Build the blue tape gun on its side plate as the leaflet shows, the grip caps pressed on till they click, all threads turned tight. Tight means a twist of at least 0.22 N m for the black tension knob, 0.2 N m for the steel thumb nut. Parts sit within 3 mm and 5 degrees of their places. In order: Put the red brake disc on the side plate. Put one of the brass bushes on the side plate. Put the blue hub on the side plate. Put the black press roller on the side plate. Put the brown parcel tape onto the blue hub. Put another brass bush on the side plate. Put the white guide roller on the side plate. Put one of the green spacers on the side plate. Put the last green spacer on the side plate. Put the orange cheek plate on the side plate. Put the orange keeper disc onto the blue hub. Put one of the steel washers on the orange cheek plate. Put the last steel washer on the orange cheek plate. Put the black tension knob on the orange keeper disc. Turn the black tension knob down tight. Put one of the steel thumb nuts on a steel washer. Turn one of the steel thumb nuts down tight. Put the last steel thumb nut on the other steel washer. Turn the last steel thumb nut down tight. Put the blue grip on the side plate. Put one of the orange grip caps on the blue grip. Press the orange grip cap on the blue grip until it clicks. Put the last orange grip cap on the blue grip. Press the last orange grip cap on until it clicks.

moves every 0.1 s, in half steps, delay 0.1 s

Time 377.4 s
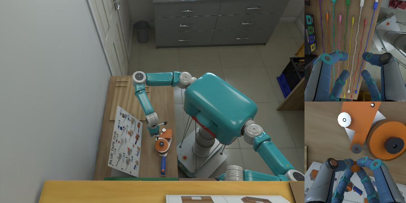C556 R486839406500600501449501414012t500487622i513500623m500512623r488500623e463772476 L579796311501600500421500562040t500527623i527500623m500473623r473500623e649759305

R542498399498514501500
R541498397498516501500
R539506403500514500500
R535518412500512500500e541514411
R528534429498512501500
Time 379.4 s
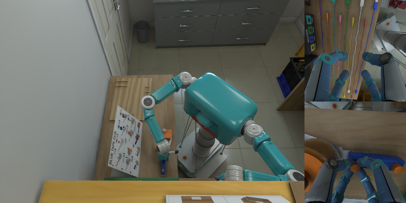C556 R500855369500600500431500428012t500487622i513500623m500512623r488500623e477785435 L579796311501600500421500562040t500527623i527500623m500473623r473500623e649759305

R501506502
hold
hold
hold
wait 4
Rt500505497i492500496m500492496r509500495
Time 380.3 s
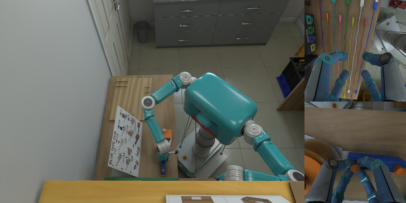C556 R500857369500600500431500428012t500487622i513500623m500512623r488500623e477786435 L579796311501600500421500562040t500527623i527500623m500473623r473500623e649759305

R501496502500498500500t500501500i499500500m500499500r501500500
R504490503t500499500i501500500m500501500r499500500
R504484503500502500500t500497500i502500500m500503500r497500500
R503486501t500496499i503500499m500503499r497500499
hold
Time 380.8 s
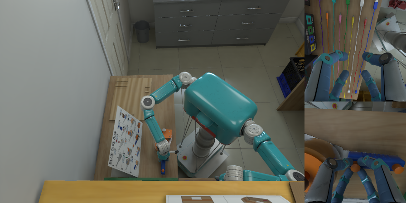C556 R501855369500600500431500428017t500484623i515500623m500515623r485500624e477785436 L579796311501600500421500562040t500527623i527500623m500473623r473500623e649759305

R501496502t500499500i503500500m500503500r496500500
hold
Rt500502501i496500500m500497500r504500500
Rt500503501m500496500r505500500
Rt500504501i495500500
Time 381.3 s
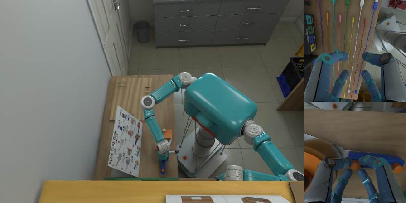C556 R501855369500600500431500428020t500483623i516500623m500516623r484500623e477785436 L579796311501600500421500562040t500527623i527500623m500473623r473500623e649759305

Rt500504500i495500500m500496500r505500500
Rt500505500i499500500m500501500r505500500
Rt500505500i501500500m500501500r501500500
Rt500501500i497500499m500498500r503500499
Rt500505497i488500495m500490496r511500495
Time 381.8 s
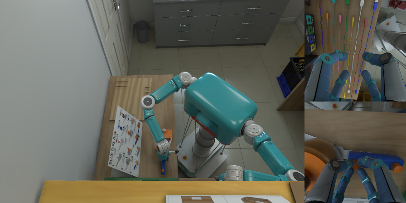C556 R501855369500600500431500428013t500489624i514500624m500516623r487500624e477785436 L579796311501600500421500562040t500527623i527500623m500473623r473500623e649759305

Rt500506496i487500494m500488495r512500494
R501508502i489500495m500490496
R501520502m500493497
R501530502t500502499
R501536502m500493497r508500496
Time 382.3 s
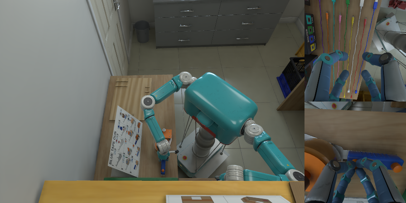C556 R501855369500600499431499428006t500492621i510500622m500511622r490500622e477785436 L579796311500600500421500562040t500527623i527500623m500473623r473500623e649759305

R502536504
R502538504i492500497
hold
R502536504
R501526502
R501512502
R501502502
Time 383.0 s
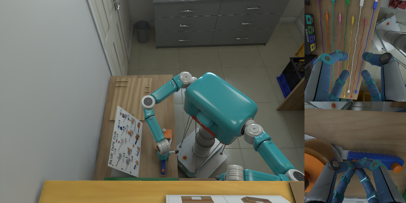C556 R501855369500600499431499428006t500492621i510500622m500511622r490500622e477785436 L579796311500600500421500562040t500527623i527500623m500473623r473500623e649759305

R501494502
R501492502e500492500
Re500492500
hold
hold
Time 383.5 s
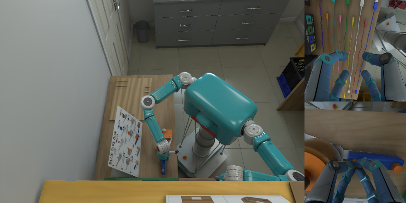C556 R501855369500600500431500428006t500492621i510500623m500511623r490500623e477785436 L579796311501600500421500562040t500527623i527500623m500473623r473500623e649759305

R501496502
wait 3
R501496502500498500500i493500496r508500496
R501494502t500501500i497500499m500497499r503500499
Rt500499500i501500500m500501500r499500500
R503492501t500498500i502500500m500502500r498500500
R502476504500502500500t500496500i503500500m500504500r496500500
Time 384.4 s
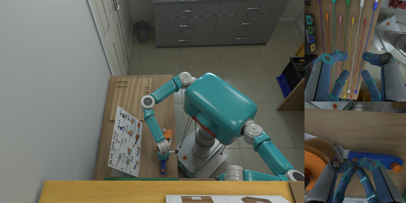C556 R500854369500600500431500427006t500492621i511500623m500511623r490500623e477784436 L579796311501600500421500562040t500527623i527500623m500473623r473500623e649759305

R498454505t500492501i508500500m500508500r491500500
R488438520t500488501i512500500m500511500r488500500
R477432539t500489501
R463438562
R452446577m500503501
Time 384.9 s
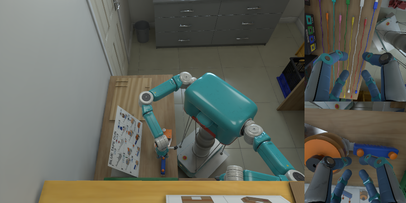C556 R498842373500600500431500428027t500480622i521500623m500521622r480500623e474778441 L579796311501600500421500562040t500527623i527500623m500473623r473500623e649759305

R447450584e466462590
R445454585
R445454585
R446456587
R446456587
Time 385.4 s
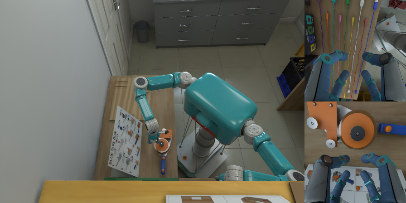C556 R483829395500600499431500428033t500477623i524500623m500524623r477500623e465769465 L579796311501600500421500562040t500527623i527500623m500473623r473500623e649759305

R446454587
R447454584
R447454584
R449458579
R451462575e518482569
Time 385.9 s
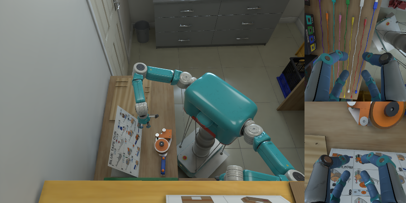C556 R468818418500600500431500428033t500477623i524500623m500524623r477500623e465764491 L579796311501600500421500562040t500527623i527500623m500473623r473500623e649759305

R458472567
R466484556
R476504540
R483516524
R492514511
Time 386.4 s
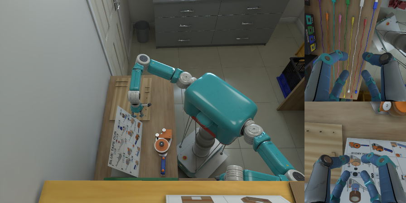C556 R458813435500600500431500428033t500477623i524500623m500524623r477500623e469762506 L579796311501600500421500562040t500527623i527500623m500473623r473500623e649759305

hold
R503498501
hold
hold
hold
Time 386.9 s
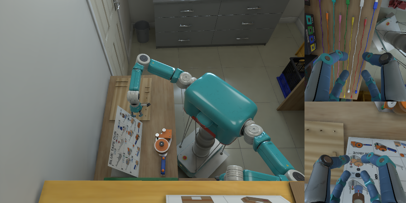C556 R457815436500600500431500428033t500477623i524500623m500524623r477500623e470763507 L579796311501600500421500562040t500527623i527500623m500473623r473500623e649759305

hold
hold
hold
hold
hold
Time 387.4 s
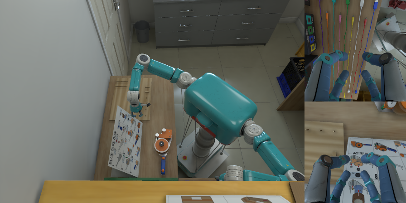C556 R457815436500600500431500428033t500477623i524500623m500524623r477500623e470763507 L579796311501600500421500562040t500527623i527500623m500473623r473500623e649759305

hold
hold
hold
hold
hold
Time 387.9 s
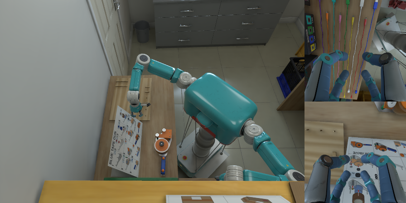C556 R457815436500600500431500428033t500477623i524500623m500524623r477500623e470763507 L579796311501600500421500562040t500527623i527500623m500473623r473500623e649759305

done
